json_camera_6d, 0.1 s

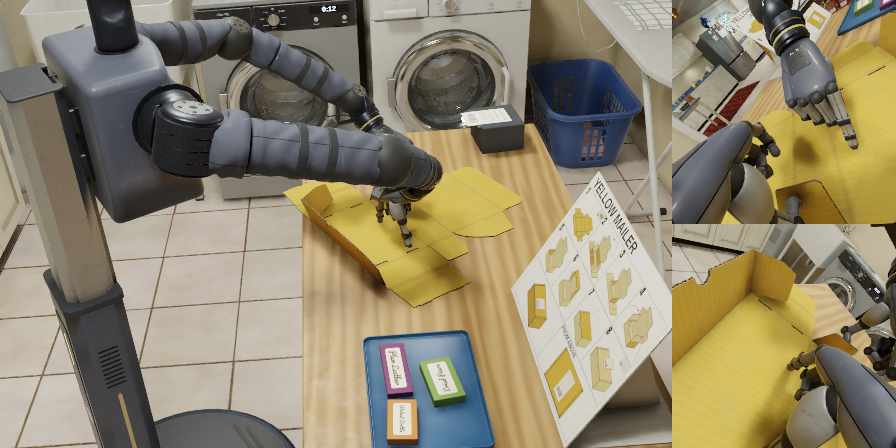R 128 13 1928, 6 83 55, -48 -46 74, 72, tips 15 -14 122, 15 103 124, 6 43 74, -10 40 66, -21 39 60. L 142 -97 2012, 21 89 41, -70 -16 70, 34, tips 18 -13 110, 15 -80 111, 6 -43 74, -10 -40 66, -21 -39 60. Base. Camera 1084, -7 -84 -55
{"right": {"position": [0.128, 0.013, 1.928], "rotation": [-0.873, 0.315, -0.373, -0.484, -0.461, 0.744], "gripper": 0.072, "thumb": [0.015, -0.014, 0.122], "index": [0.015, 0.103, 0.124], "middle": [0.006, 0.043, 0.074], "ring": [-0.010, 0.040, 0.066], "little": [-0.021, 0.039, 0.060]}, "left": {"position": [0.142, -0.097, 2.012], "rotation": [-0.682, 0.437, -0.587, -0.700, -0.156, 0.697], "gripper": 0.034, "thumb": [0.018, -0.013, 0.110], "index": [0.015, -0.080, 0.111], "middle": [0.006, -0.043, 0.074], "ring": [-0.010, -0.040, 0.066], "little": [-0.021, -0.039, 0.060]}, "base": [0.000, 0.000, 0.000]}

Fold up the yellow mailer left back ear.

{"right": {"position": [0.129, 0.028, 1.933], "rotation": [-0.871, 0.313, -0.378, -0.486, -0.450, 0.749], "gripper": 0.057, "thumb": [0.013, -0.008, 0.123], "index": [0.016, 0.091, 0.127], "middle": [0.006, 0.043, 0.075], "ring": [-0.010, 0.040, 0.067], "little": [-0.021, 0.039, 0.060]}, "left": {"position": [0.159, -0.077, 2.009], "rotation": [-0.681, 0.440, -0.585, -0.700, -0.156, 0.697], "gripper": 0.034, "thumb": [0.017, -0.012, 0.110], "index": [0.015, -0.080, 0.110], "middle": [0.006, -0.043, 0.074], "ring": [-0.010, -0.040, 0.066], "little": [-0.021, -0.039, 0.060]}, "base": [0.000, 0.000, 0.001]}
